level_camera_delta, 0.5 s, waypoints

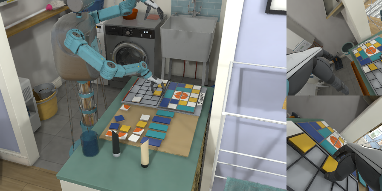R 96 1040 1744, 8 100 -3, 95 -9 -30, 52, tips 14 11 125, 21 78 126, 4 79 126. L 66 587 2004, 0 100 0, -100 0 4, 96, tips 15 12 123, 21 -106 124, 4 -106 125. Base. Camera 1084, -1 52 85, 100 1 0

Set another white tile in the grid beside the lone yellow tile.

R497483491500500501512t501496500i500508500m500508500 L500500500 B500500500
